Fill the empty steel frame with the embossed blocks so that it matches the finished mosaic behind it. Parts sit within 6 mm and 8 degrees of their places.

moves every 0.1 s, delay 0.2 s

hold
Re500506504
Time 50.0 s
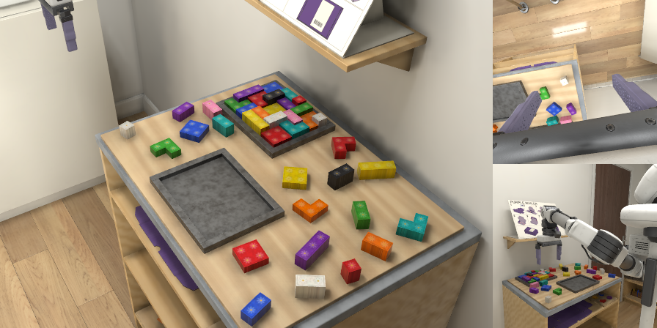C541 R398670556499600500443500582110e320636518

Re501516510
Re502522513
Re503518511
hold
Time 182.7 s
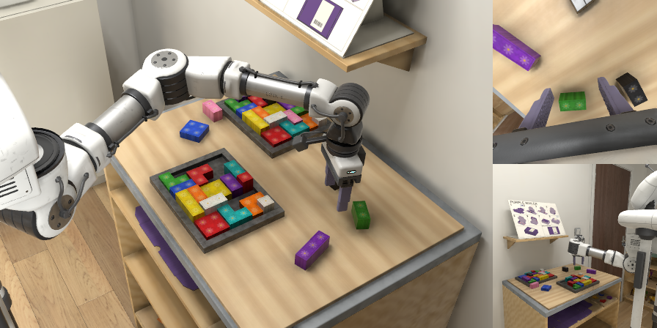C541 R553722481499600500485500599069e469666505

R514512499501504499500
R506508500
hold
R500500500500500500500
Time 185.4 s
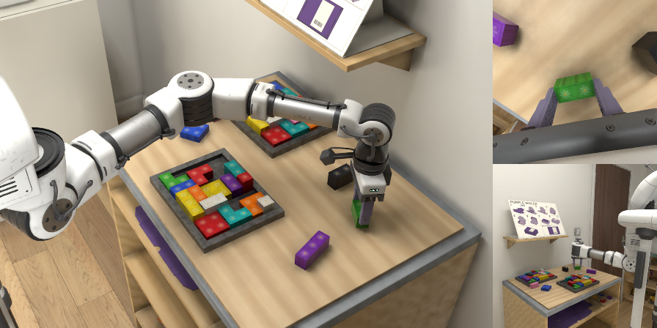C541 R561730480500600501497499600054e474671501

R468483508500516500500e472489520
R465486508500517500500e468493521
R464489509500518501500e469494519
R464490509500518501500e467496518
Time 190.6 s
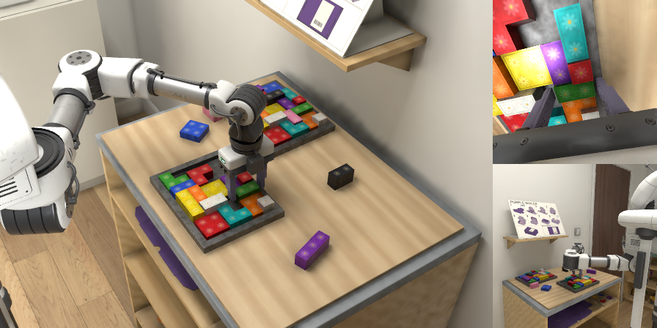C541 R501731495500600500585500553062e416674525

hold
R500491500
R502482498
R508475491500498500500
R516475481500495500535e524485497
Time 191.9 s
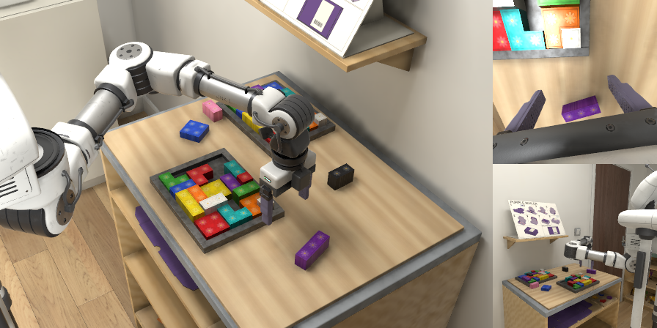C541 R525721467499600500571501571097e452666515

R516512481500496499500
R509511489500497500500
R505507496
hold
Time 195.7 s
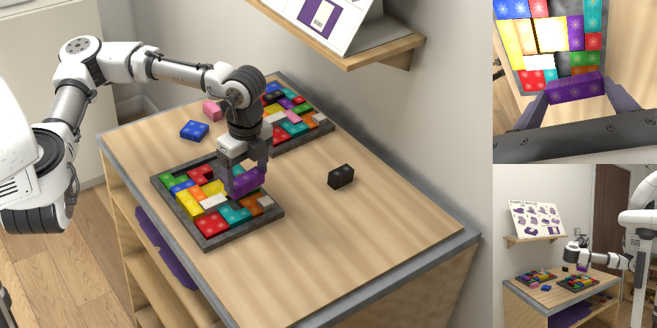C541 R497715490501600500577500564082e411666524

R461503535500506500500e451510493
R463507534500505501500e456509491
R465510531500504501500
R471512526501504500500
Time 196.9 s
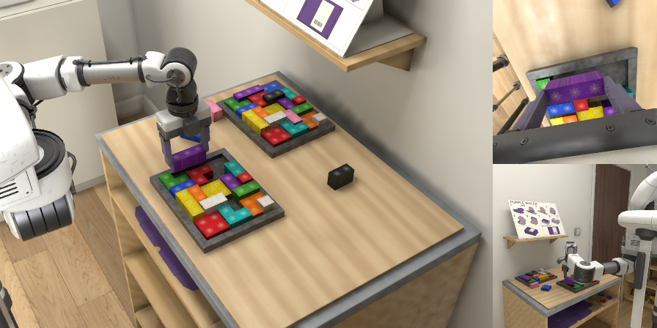C541 R468723516500600499585500553082e378677518

R500501499
R500503499
R500505500
R500506500e501499500
R500504500
R500503500501500500500
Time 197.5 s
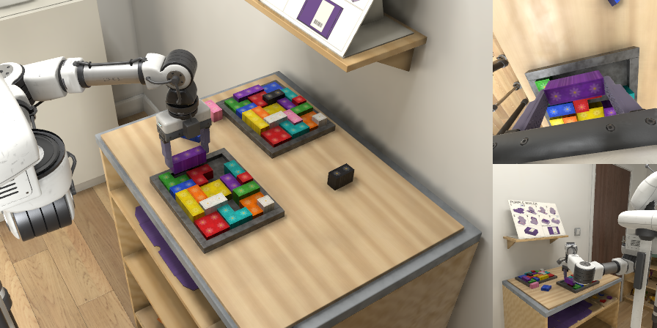C541 R468725516500600499585500553082e378678518

R500504500
R500504500
R500504500
R501504499
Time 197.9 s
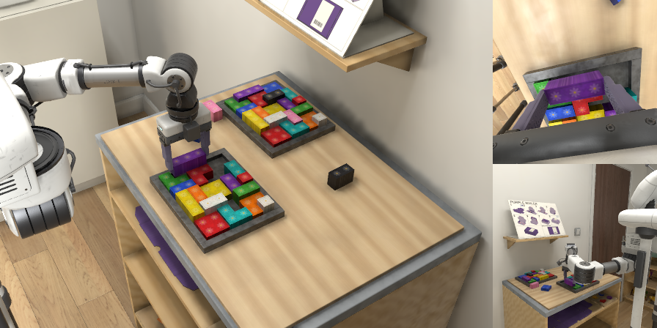C541 R468727516500600500585500553082e378678518

R501505499
R500505499
R500505500
R500505500
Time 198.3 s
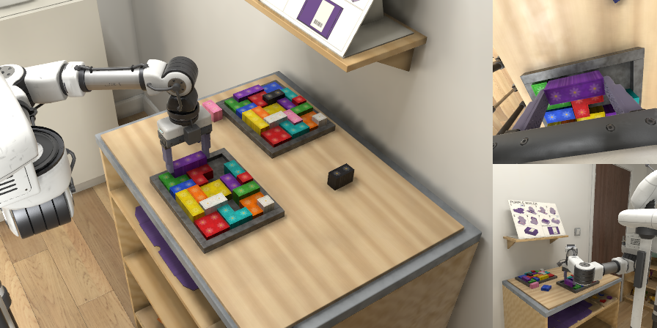C541 R468729515500600500585500553082e378679518

R500505500
R499506500
hold
hold
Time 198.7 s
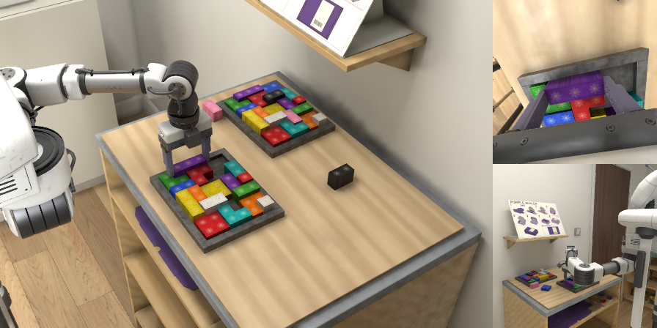C541 R468731515500600500585500553082e378680518

hold
R500500500500500500510
R500500500500500500508
hold
hold
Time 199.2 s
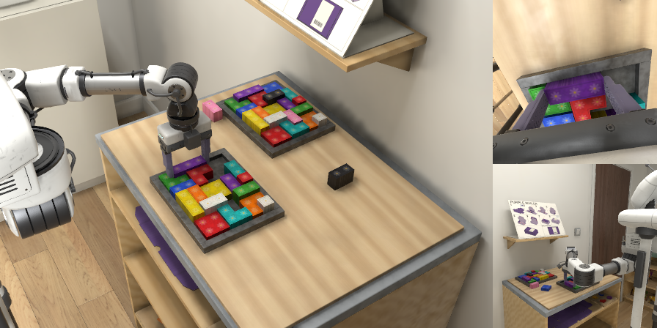C541 R468731515500600500585500553082e378681517

hold
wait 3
R500493500
R500485502
R500478510500496500500
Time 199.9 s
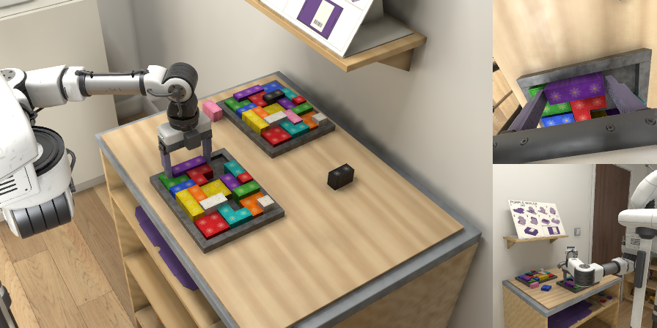C541 R468730515500600500585500553090e378680518

R499477521500491500479
R498484533500487500500e501488500
R498493542500484500500e501491500
R498498545500482500500e504496502
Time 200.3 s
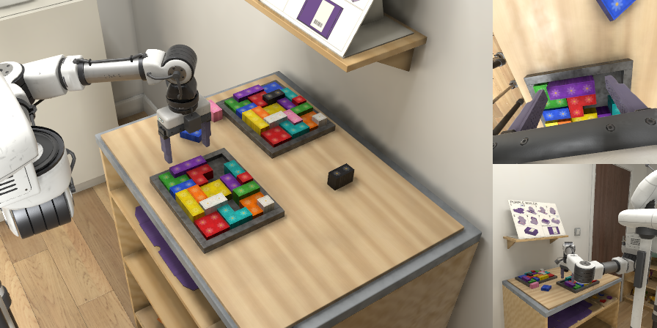C541 R467722524500600500578500562080e378676518

R497500545500482501500e507498503
R497503545500483501500e507499503
R497506543500483500500e508501503
R498507538501485500500
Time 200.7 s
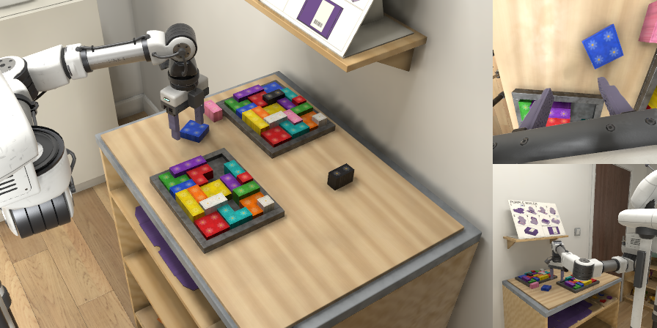C541 R466722543499600499560501580069e381675519

R498510531501488500500
R499512520501492500500
R499511511500495500500
R500507505
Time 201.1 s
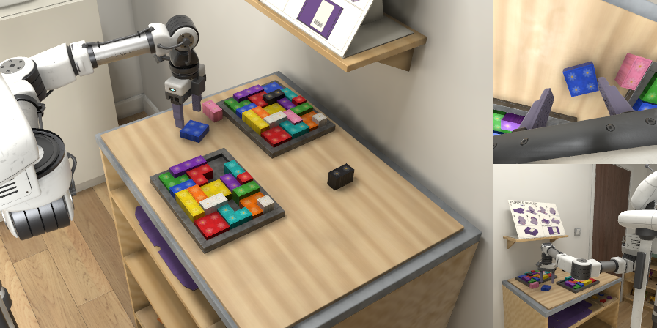C541 R466726556499600499544501590069e384676520

hold
hold
hold
R500505500
R500511500
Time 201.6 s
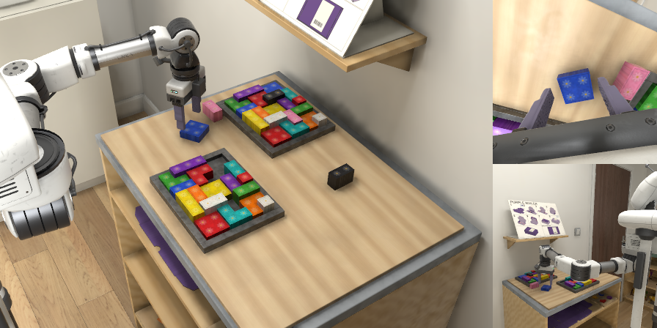C541 R466728557499600499543501590069e384677520

R500514500
R499513500501500500500
R499510500
R500507500
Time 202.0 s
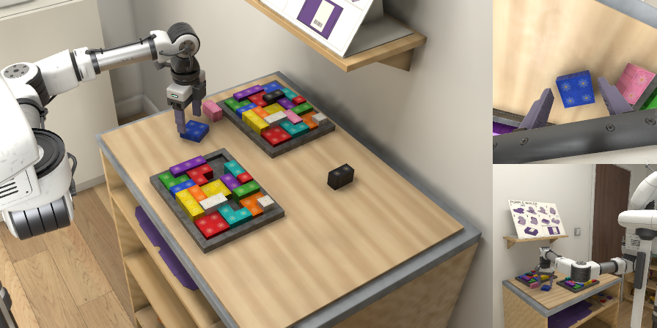C541 R466732557499600499543501590069e384680520

R501504500
hold
hold
R499500500500500500474
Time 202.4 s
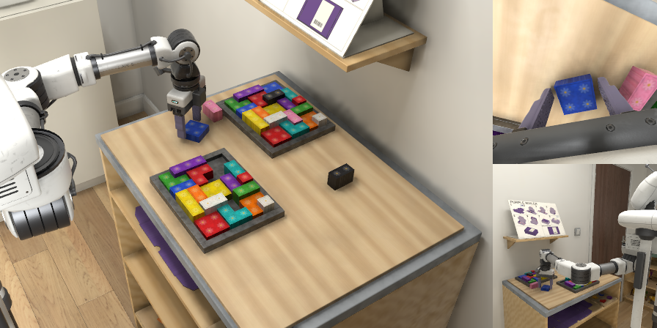C541 R466735557500600500543500590069e384681520

hold
R500500500
hold
hold
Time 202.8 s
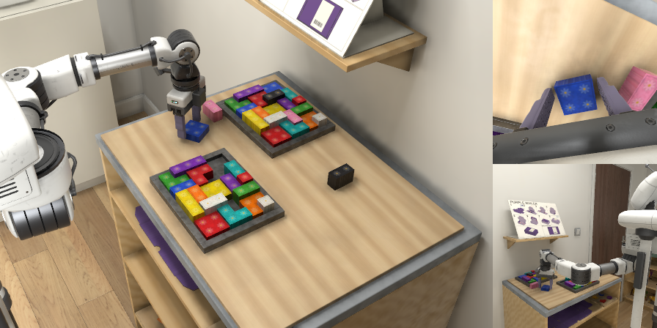C541 R466735557500600500543500590054e384681520

hold
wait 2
R501493498500498500500
R502485494500496500500e500489501
R506481487500491500500e500487500
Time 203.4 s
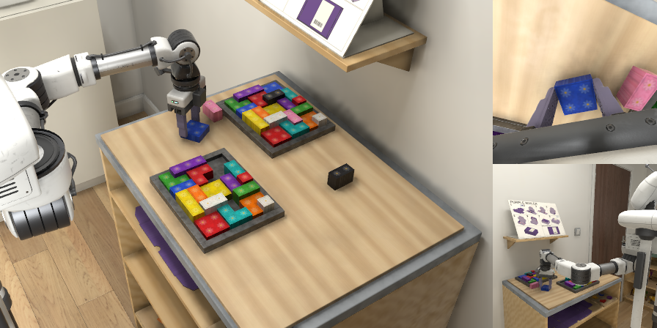C541 R466734557500600500542500591054e384681520

R508481481500485500500
R510483478500483500500
R510486477499482500500
R510488477499482500500e504492501
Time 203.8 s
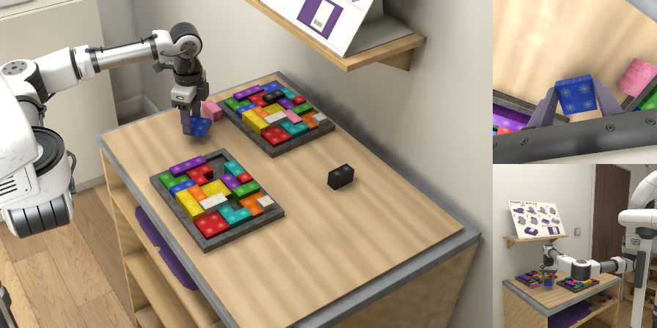C541 R469726550499600501524499597054e384676520

R510489477500482500500e504492501
R510490476500482500500e505491501
R510490476500482500500
R510491477499482500500
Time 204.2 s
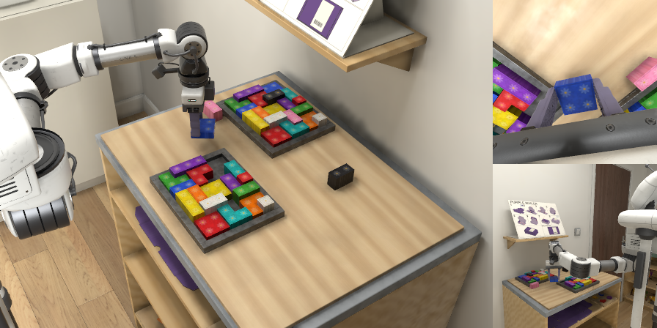C541 R473721540499600501498499600054e386673520

R511492477499482500500
R510496477500481500500
R510501476500482500500
R510506477500482500500
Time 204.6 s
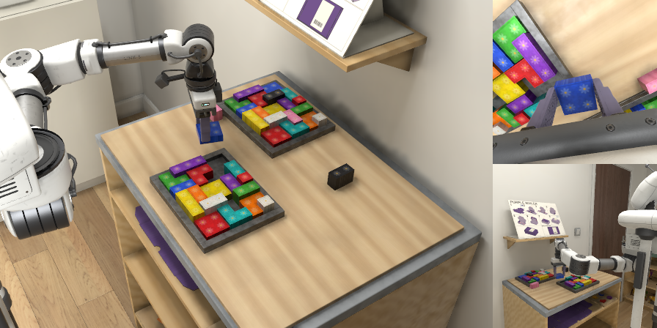C541 R477718530499600500471499596054e389671521

R509510479499483500500e507500502
R507512485499488500500e505502502
R504511491500493500500e503502501
R502508496
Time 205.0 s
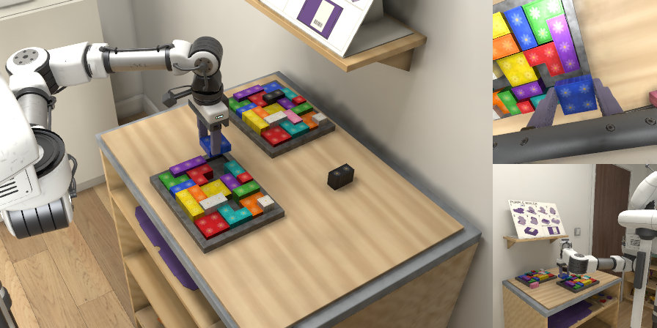C541 R481722521499600500450499586054e392671522

hold
R500499500
hold
hold
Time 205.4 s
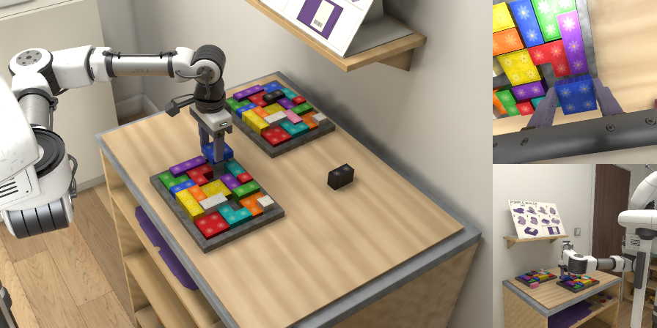C541 R481724520499600500447499585054e392672522

R500501500
R500503500
R500504500
R500505500
R501504500
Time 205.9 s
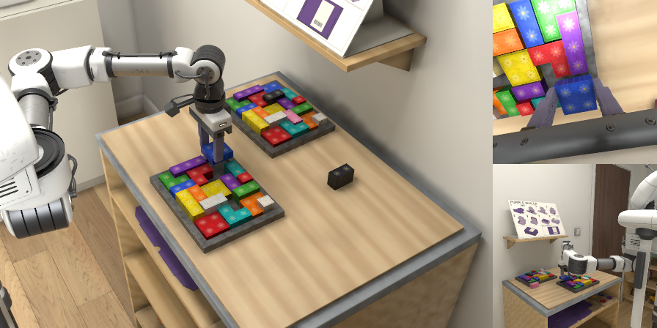C541 R481725520499600500448499585054e392672522

R501503500
R501503500
R501504500
R500505499
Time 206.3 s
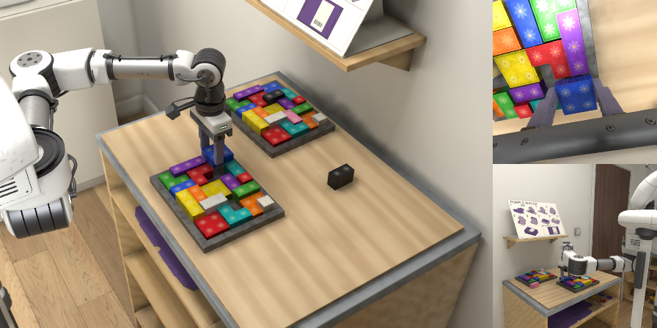C541 R481726520499600500448499585054e392673522

R499506499
R499506499
R499505499
R500505499
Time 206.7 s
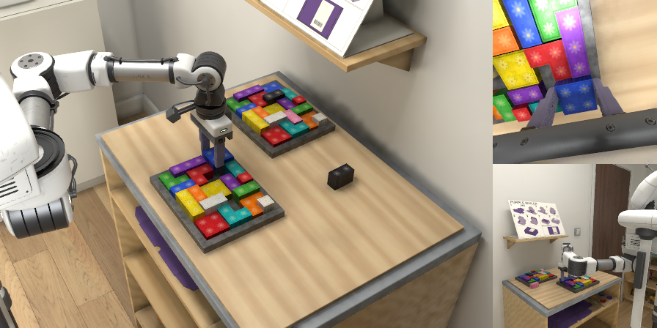C541 R481729520499600500448499585054e392675522

R500505500
R500505500
R500505501
R500506501
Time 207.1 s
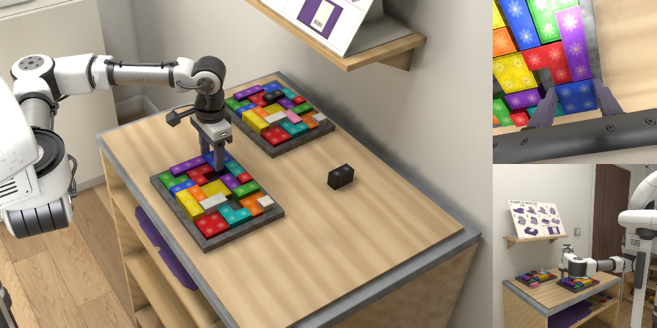C541 R481731520499600500448499585054e392676522

R500505500
R500504500
hold
hold
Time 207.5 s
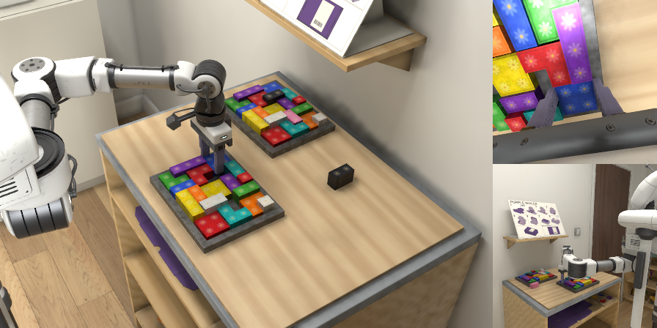C541 R481733520499600500448499585054e392677522

R500500500500500500510
R500500500500500500508
hold
hold
hold
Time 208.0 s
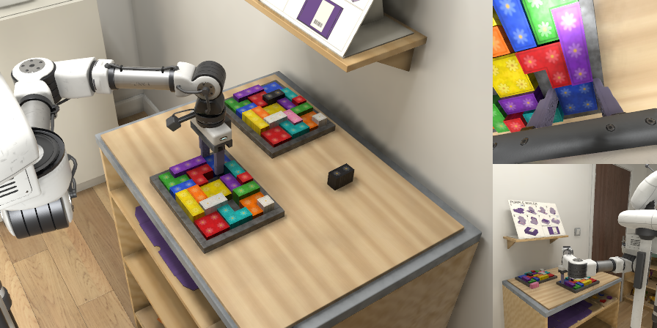C541 R481733520499600500448499585063e392677522

hold
hold
hold
R500493500
R500484502e501490500
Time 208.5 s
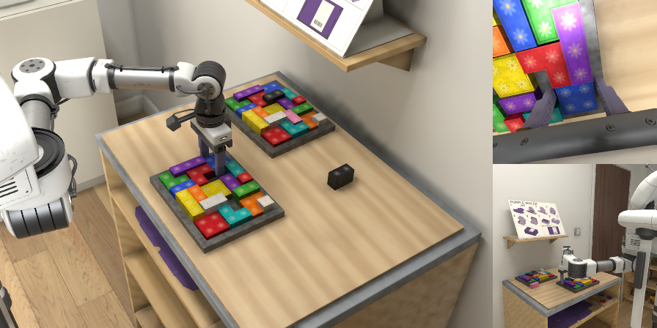C541 R481733520499600500448499585062e392677522

R500476508e500485499
R499474517500499500507e500485499
R498480532e499491499
R498487545500499500500e501494500
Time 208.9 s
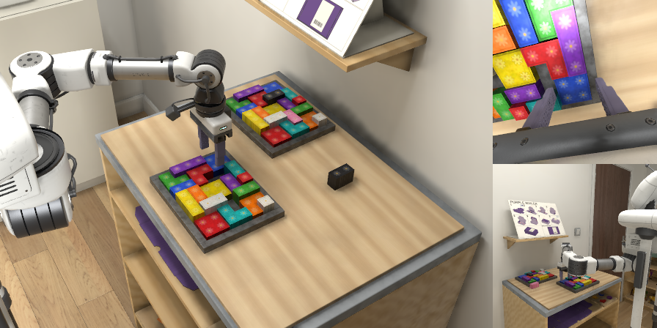C541 R481725523499600500447499585062e392672522

R497496550500499500500e504499501
R498499552e507501502
R498501552501499500500e509501502
R498501552501498500500e514500503
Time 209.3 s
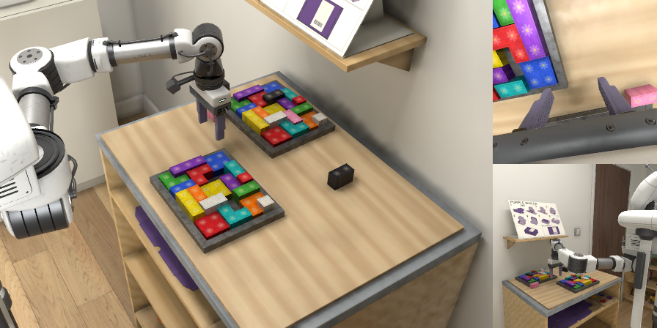C541 R480721544499600500446500584069e394671522

R498502551e516500503
R498503548
R498507541501499500500
R499509532
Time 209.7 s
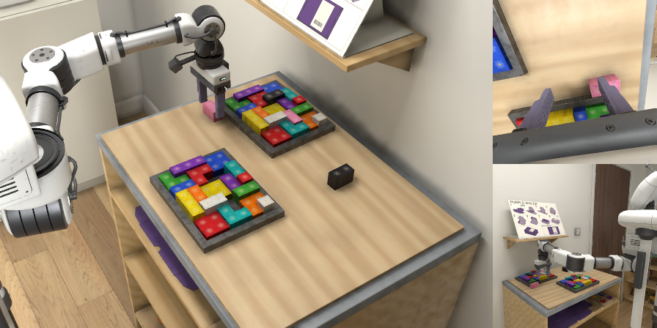C541 R480722565499600499445500583069e400671524

R500511521
R500511512
R500507506
hold
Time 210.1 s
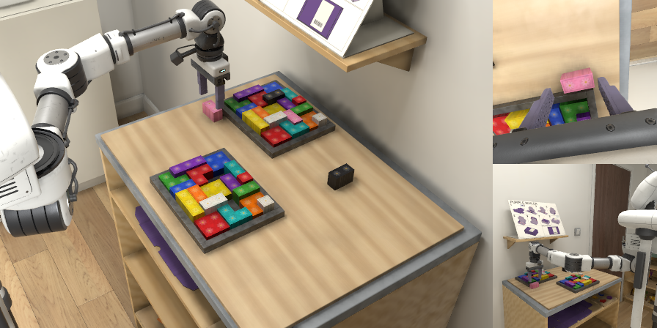C541 R479726575499600500444500583069e405674524

R500500500500499499500
hold
hold
R501506500
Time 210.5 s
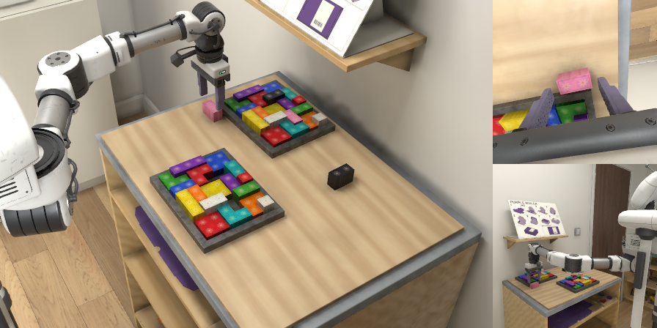C541 R479727575500600500443500582069e405674524

R501511500
R501512500
R500509500
Re500497500
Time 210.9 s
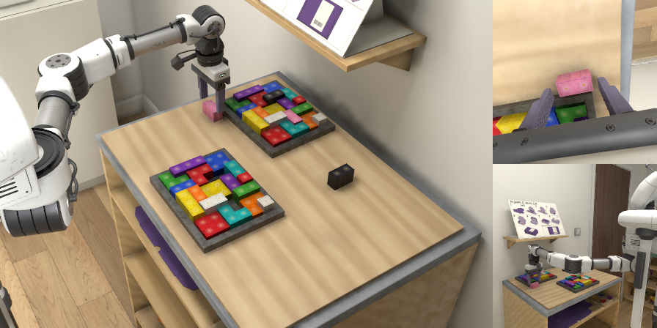C541 R480730575500600500443500582069e405676524

R499502500
hold
R500500500500500500474
hold
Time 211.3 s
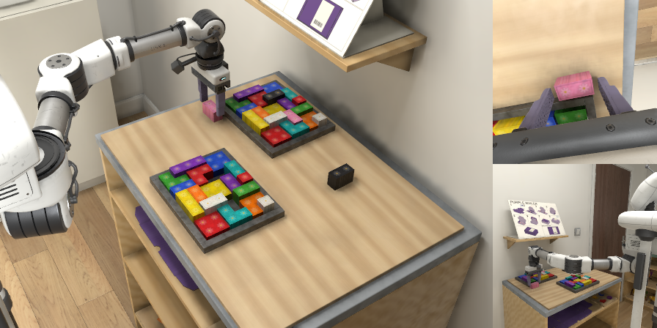C541 R479731575500600500443500582069e405676524

hold
hold
hold
hold
hold
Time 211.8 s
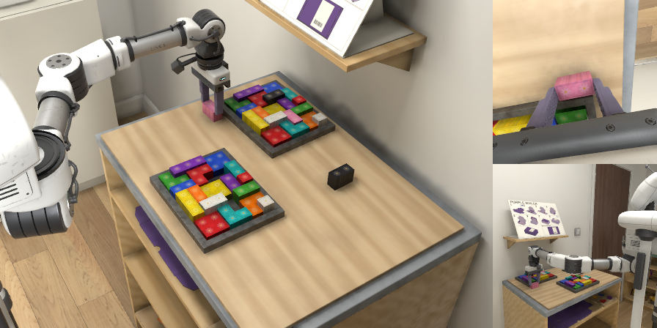C541 R479731575500600500443500582054e405676524

hold
R501492497
R502485491
R503480479
R505480467500501500500
R508483456e487489497
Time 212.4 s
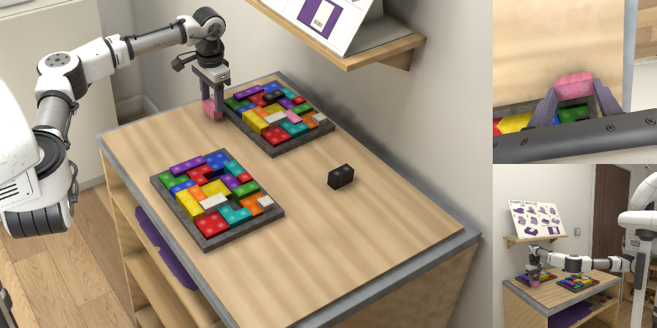C541 R480727573500600500443500582054e403674524

R510486449e489490497
R510488446e491492498
R510488445499501500500e495494499
R509488445e498493499
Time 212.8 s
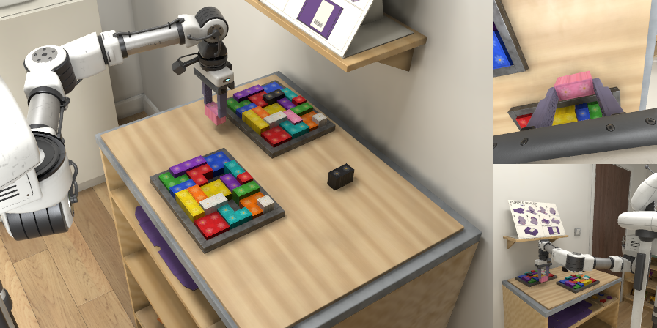C541 R483721554500600501444499583054e398670523

R509490445499501500500e501493499
R510490445e505492500
R511491444499501500500e507491500
R510494444
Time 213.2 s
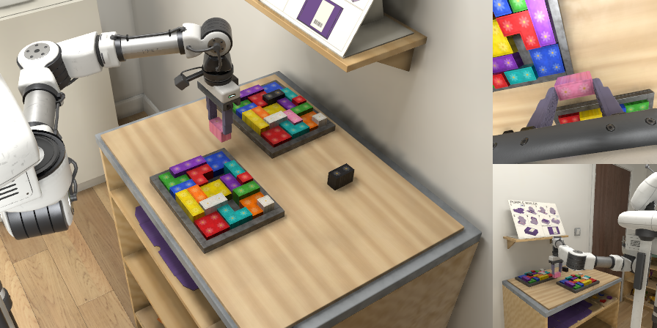C541 R487716531500600501445499584054e398666523

R510497445499501500500
R511498446
R510501447499501500500e521494501
R508506454
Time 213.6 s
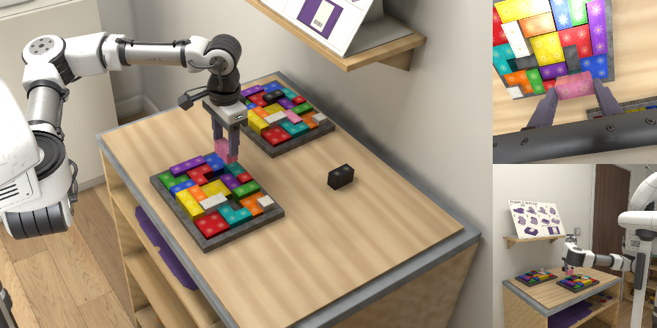C541 R491713507500600501446499584054e404664523

R506511463500501500500
R505513476
R503512487
R501507494
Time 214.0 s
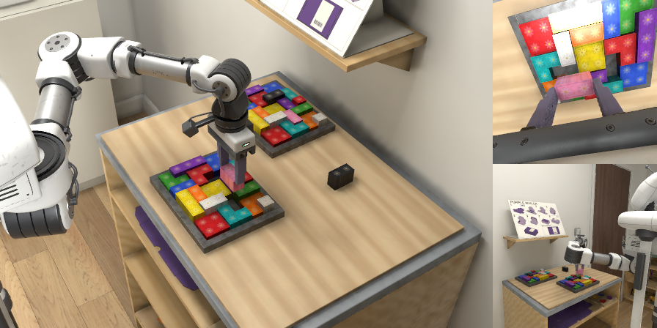C541 R494716489500600501447499585054e411664523

hold
hold
hold
R500501501
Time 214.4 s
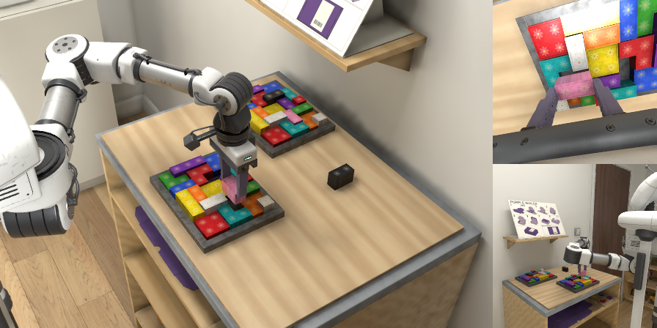C541 R494719487500600501447499585054e412665524

R500502501
R500503500
R500504500
R500505500
R499504500
